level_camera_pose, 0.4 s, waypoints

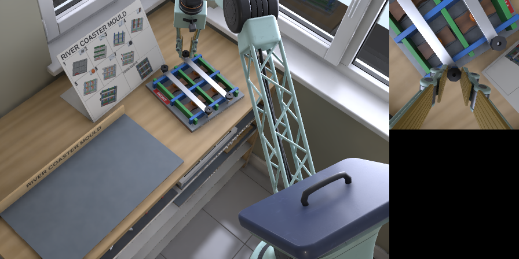R 90 1392 1320, 0 100 0, -100 0 1, 28. Camera 2289, 8 83 56, 100 -9 0
R523848580500600500400500501028

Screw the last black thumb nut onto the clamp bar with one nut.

R523850580500600500400500501001
